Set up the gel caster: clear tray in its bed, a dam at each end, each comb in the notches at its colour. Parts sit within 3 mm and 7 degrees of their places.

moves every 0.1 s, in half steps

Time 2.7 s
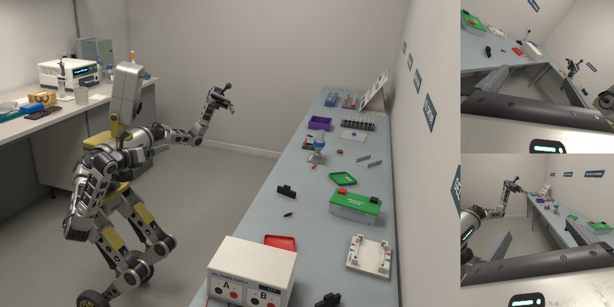C524 R439637560559507580578469446110e375698519 L496638689517507402412457482110e456699741

hold
R500498500 L500498500
R500490500e500490500 L500490500e500490500
R500480500e500480500 L500480500e500480500
R500472500e498470500 L500472500e500472500
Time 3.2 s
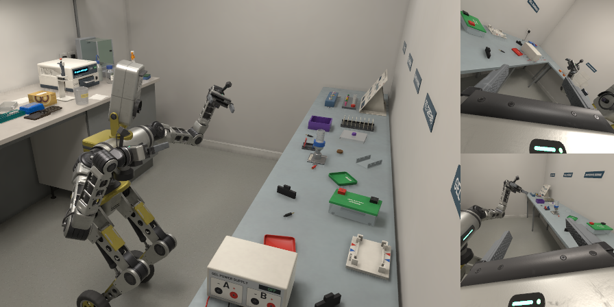C524 R439634560559507580578469446110e375696519 L496635689517507402412457482110e456697741

R500464500e500464500 L500464500e500464500
R500454500e502456500 L500454500e500454502
R500448500e504450498 L500448500e500448504
R500454500e502454498 L500454500e500454502
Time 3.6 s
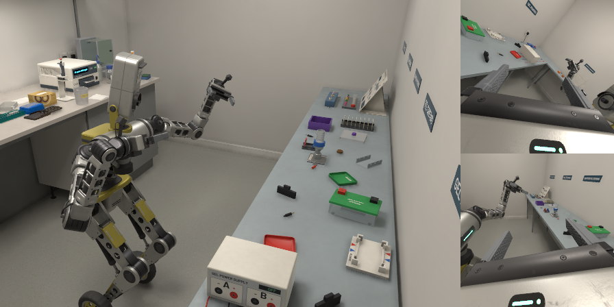C524 R439626560559507580578468446110e376686518 L496627689517507402412457482110e456687741

R500460500e500460500 L500460500e500462500
R500462500e500462500 L500462500e500462498
R500460500e500460500 L500460500e500460500
R500460500e500460500 L500458500e500460500
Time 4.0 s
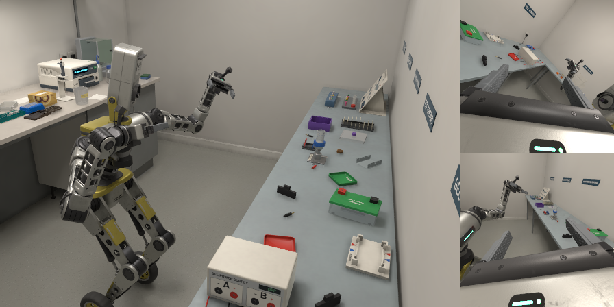C524 R439615560559507580578469446110e376677518 L496616689517507402412457482110e456678741

R500460500e500460500 L500460500e500460500
R500460500e500460500 L500460500e500460500
R500462500e500462500 L500462500e500462500
R500462500e500462500 L500462500e500464500
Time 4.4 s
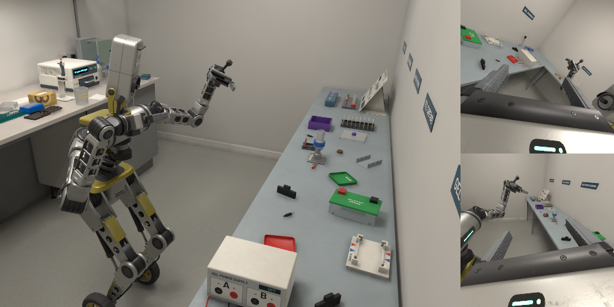C524 R439607560559507580578469446110e376668518 L496608689517507402412457482110e457669741

R500464500e500464500 L500464500e500464500
R500464500e500464500 L500464500e500464500
R500464500e500464500 L500464500e500464500
R500464500e500464500 L500466500e500466498
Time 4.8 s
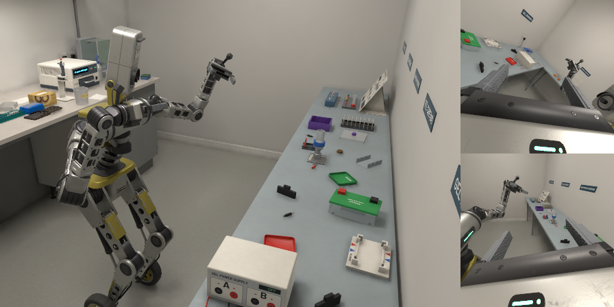C524 R439599560559507580578469446110e376660518 L496600689517507402412457482110e457661741

R500462500e500462500 L500464500e500464500
R500464500e500464500 L500464500e500464500
R500464500e500464500 L500464500e500464500
R500466500e498464500 L500464500e500464500
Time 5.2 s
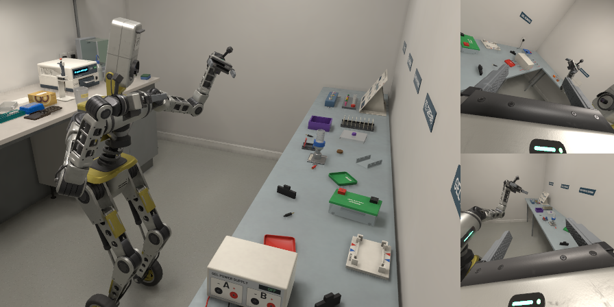C524 R439591560559507580578469446110e376652518 L496592689517507402412457482110e457653741

R500464500e500464500 L500462500e500462500
R500464500e500464500 L500464500e500464500
R500466500e500466500 L500466500e500466498
R500464500e500464500 L500466500e500466498
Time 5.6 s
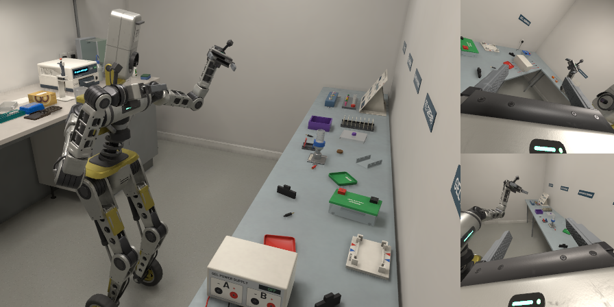C524 R439583560559507580578469446110e376644518 L496584689517507402412457482110e457645741

R500466500e498466502 L500466500e500466498
R500474500e494472502 L500474500e498474494
R500486500 L500484500e500484496
R500494500
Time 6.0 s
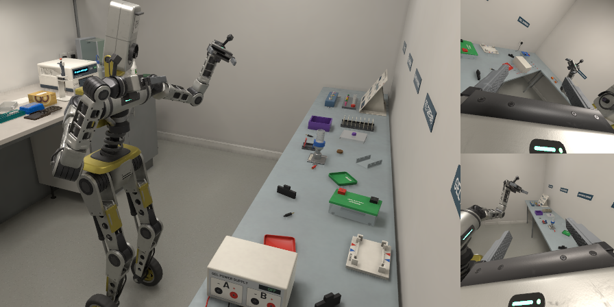C524 R439577560559507580578469446110e375638519 L496578689517507402412457482110e456639740

hold
hold
hold
hold
hold
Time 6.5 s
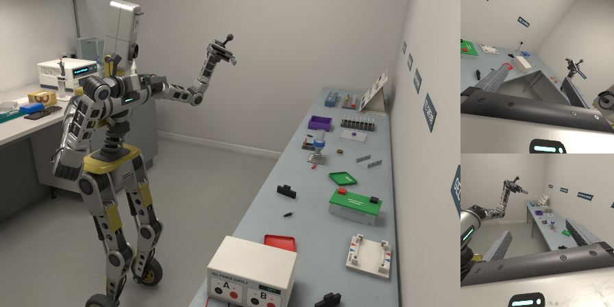C524 R439576560559507580578469446110e375638519 L496577689517507402412457482110e456639741

B504500504
B510500512
B518500521
L504502500 B525501530
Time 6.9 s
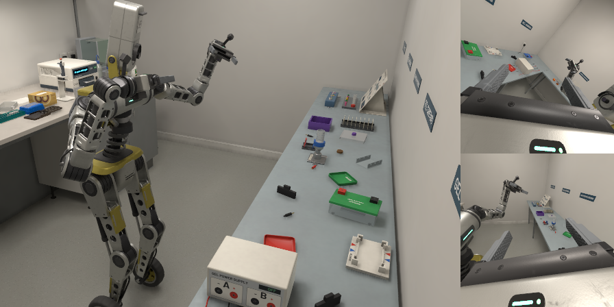C524 R447576561555507583580468449110e383638517 L498577692521507403413457478110e457639742

R504500500 B531501538
L502500502 B537502545
L500500502 B543502552
B549502558
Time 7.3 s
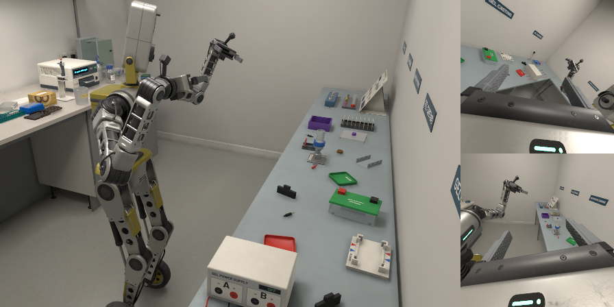C524 R475576566543507590587468461110e415638513 L506577703535507407417457465110e458639746

B554503564
B558504569
R502500504 B561504573
B563504576
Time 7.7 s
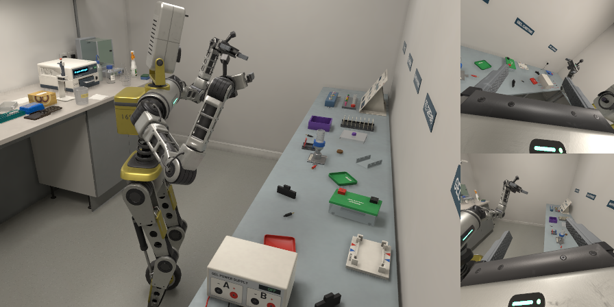C524 R509576578525507597592469478110e466638516 L514577719552507415425457450110e458639752

B565505579
L500500502 B566506580
B567505581
R500500502 B566505580
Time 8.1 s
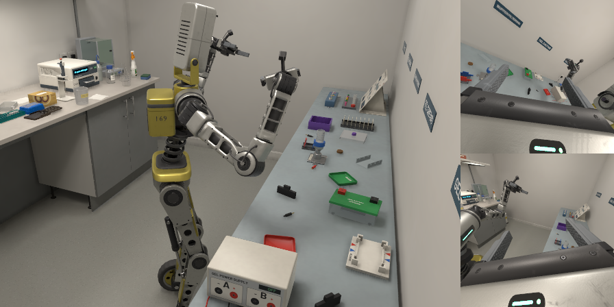C524 R553576608497507600595469505110e522638533 L519578744574507433441457432110e457639760

B565505579
B563505577
B561504573
B558503569
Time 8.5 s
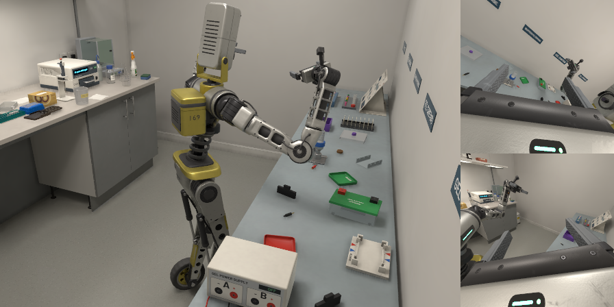C524 R583576641474507596591469527110e571638562 L518578766587507451459457420110e454639767

B553503564
B548503559
B543502552
B538502545
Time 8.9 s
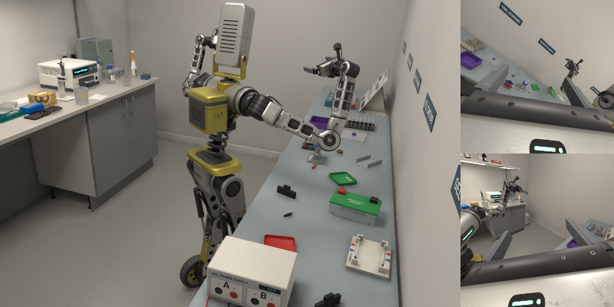C524 R600576670458507590585469542110e603638591 L514578782594507467473457414110e450639772

R500500496 B531501538
L500500498 B524501530
B518500521
L500498498 B511500512
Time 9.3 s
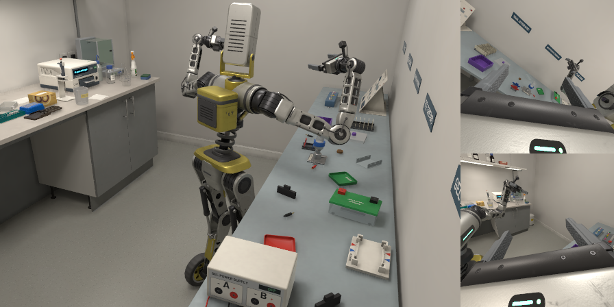C524 R605576684451507587582469549110e617638609 L512578789597507475480457412110e448639774

B504500505
R500498496 L500498498
R498498496
hold
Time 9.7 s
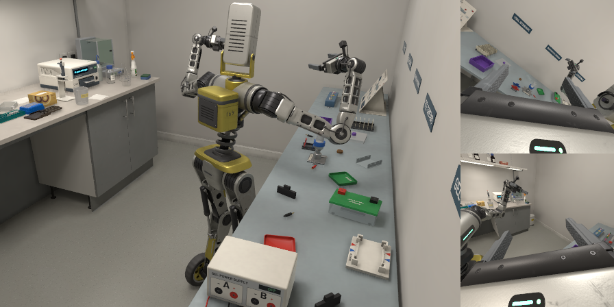C524 R606576685450507586581469549110e618638610 L511577789597507476481457412110e448639774

hold
hold
hold
R516524502496510502500
R534550503492520506500
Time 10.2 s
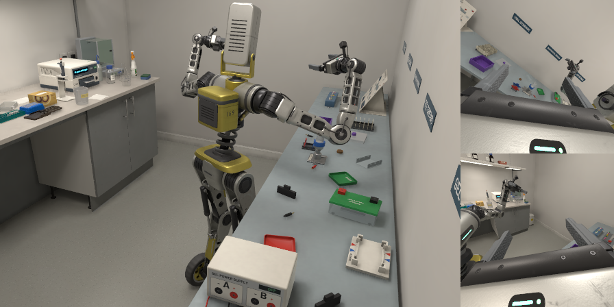C524 R607578685453508588583470547110e618639609 L511577790597507476481457412110e448639774

R546566503490526508500
R552574505490528510500
R554576505488532510500
R554576505488534510500
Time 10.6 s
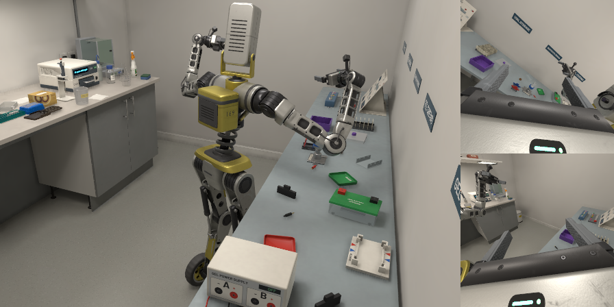C524 R619594686472512595593479530110e611646599 L512577789597507476481457412110e448639774

R552576503488532510500
R552576503486532510497e469526473
R552574503486532508500
R552572503488532510500
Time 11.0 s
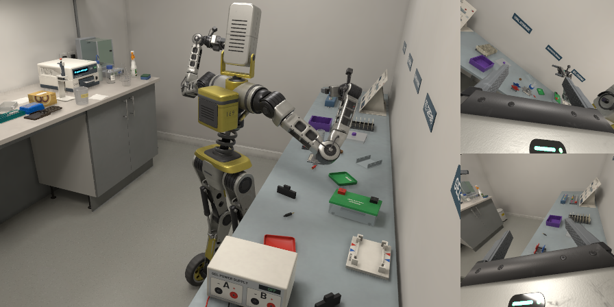C524 R629609687492519598599488510107e604652592 L512577789597507476481457412110e448639774

R550572501488534510500
R550574499488534510500
R550572499486532510500
R550572499486532510500
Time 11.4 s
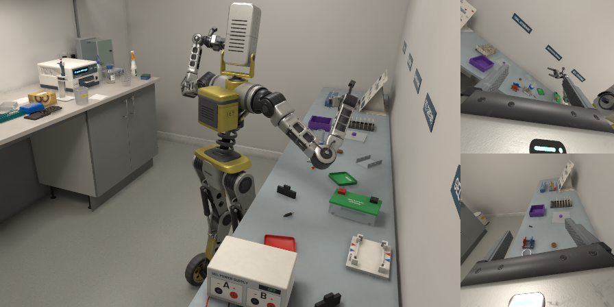C524 R641627687517529594598496483107e599654588 L511577789597507476481457412110e448639774

R550572499488534510500
R548572499488534510500
R548572499486532510500
R550574497486532510497e497520520
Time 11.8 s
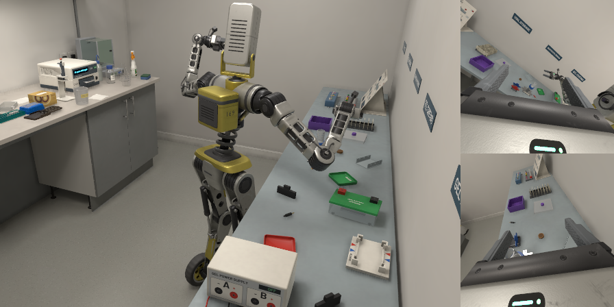C524 R652643687537540584591501459107e597655587 L511577789597507476481457412110e448639774

R550574497488534510500
R548574497488534508500
R550576495486532508500
R550576495488532510500
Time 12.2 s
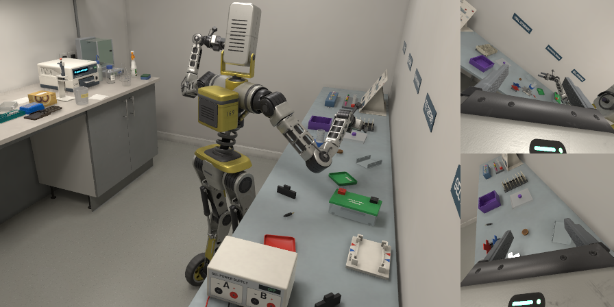C524 R663660686553550568578502438104e597661594 L511577789597507476481457412110e448639774

R550580495488534510500
R550584495486534510500
R550590495488532510497
R546592495490528508497
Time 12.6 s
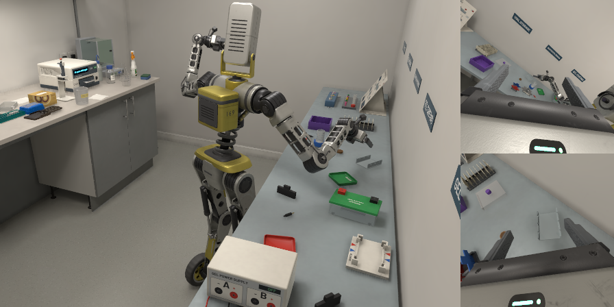C524 R675678685563561548560502420101e596667605 L511577789597507476481457412110e448639774

R530580495492520506500
R516560498494510502500
R506534498498504500500
R502512498500502500500
